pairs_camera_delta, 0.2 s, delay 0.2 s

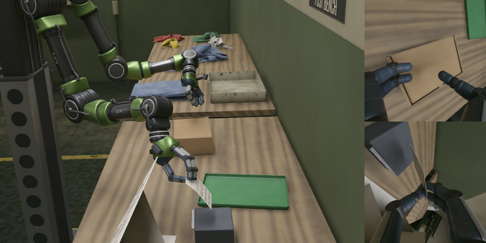R 19 158 1326, 61 65 -46, 58 -76 -30, 0, tips 0 -7 144, 12 6 146, -12 6 146. L 63 -70 2077, 24 96 -12, -41 -1 -91, 46, tips 0 32 130, 12 -31 130, -12 -31 131. Base. Camera 819, -5 -94 -35

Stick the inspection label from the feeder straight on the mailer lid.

R: position x=+0 y=+0 z=+0 rotation rx=-0.1 ry=+0.0 rz=+0.0 thumb thumb_x=+0 thumb_y=+8 thumb_z=-4 index index_x=+0 index_y=-8 index_z=-4 middle middle_x=+0 middle_y=-8 middle_z=-3 | L: position x=-42 y=+11 z=+39 rotation rx=-4.5 ry=-5.6 rz=-2.7 grip=-1 thumb thumb_x=+0 thumb_y=+0 thumb_z=+0 index index_x=+0 index_y=+0 index_z=+0 middle middle_x=+0 middle_y=+1 middle_z=+1 | base forward=+0 left=+0 turn_left=+0.0
